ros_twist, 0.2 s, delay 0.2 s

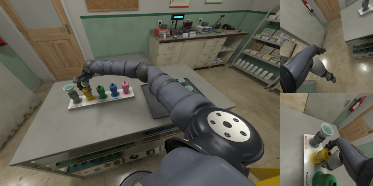R 731 -96 114, 1 1 -100, 87 50 1, 41, tips 14 18 124, 24 75 125, 7 74 125, -10 43 56, -22 42 51. L 349 505 295, 0 0 -100, -100 0 0, 96, tips 15 12 123, 21 -106 124, 4 -106 125, -13 -107 122, -28 -104 102. Base. Head -41 45. Camera 112 -53 579, 54 -46 -70, -65 -76 0

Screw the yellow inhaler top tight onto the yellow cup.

right_twist: {linear: {x: 0.004, y: 0.000, z: -0.001}, angular: {x: 0.03, y: 0.03, z: -1.79}}
right_gripper: {position: 0.026}
right_thumb: {thumb_x: 0.000, thumb_y: 0.000, thumb_z: 0.000}
right_index: {index_x: 0.000, index_y: 0.000, index_z: 0.000}
right_middle: {middle_x: 0.000, middle_y: 0.000, middle_z: 0.000}
right_ring: {ring_x: 0.000, ring_y: 0.000, ring_z: 0.000}
right_little: {little_x: 0.000, little_y: 0.000, little_z: 0.000}
left_twist: {linear: {x: 0.000, y: 0.000, z: 0.000}, angular: {x: 0.00, y: 0.00, z: 0.00}}
left_gripper: {position: 0.096}
left_thumb: {thumb_x: 0.000, thumb_y: 0.000, thumb_z: 0.000}
left_index: {index_x: 0.000, index_y: 0.000, index_z: 0.000}
left_middle: {middle_x: 0.000, middle_y: 0.000, middle_z: 0.000}
left_ring: {ring_x: 0.000, ring_y: 0.000, ring_z: 0.000}
left_little: {little_x: 0.000, little_y: 0.000, little_z: 0.000}
cmd_vel: {linear: {x: 0.000, y: 0.000}, angular: {z: 0.00}}
head: {pan: 0.00, tilt: 0.00}
